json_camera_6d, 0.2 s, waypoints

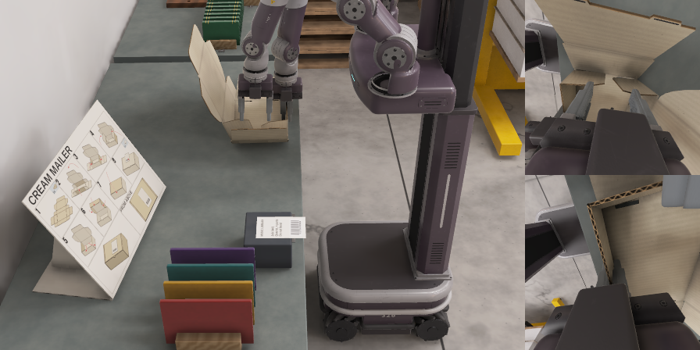R 73 -178 2080, 3 81 59, -100 2 3, 7. L -21 -172 1968, -1 81 58, -100 -1 0, 67. Base. Camera 1103, -3 -81 -58
{"right": {"position": [0.073, -0.178, 2.080], "rotation": [-0.009, 0.587, -0.809, -0.999, 0.023, 0.027], "gripper": 0.007}, "left": {"position": [-0.021, -0.172, 1.968], "rotation": [-0.008, 0.582, -0.813, -1.000, -0.010, 0.002], "gripper": 0.067}, "base": [0.000, 0.000, 0.000]}

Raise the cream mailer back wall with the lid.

{"right": {"position": [0.071, -0.178, 2.081], "rotation": [-0.021, 0.590, -0.807, -0.999, 0.019, 0.040], "gripper": 0.000}, "left": {"position": [-0.015, -0.165, 1.976], "rotation": [-0.009, 0.588, -0.809, -0.999, 0.020, 0.026], "gripper": 0.054}, "base": [0.000, 0.000, 0.000]}
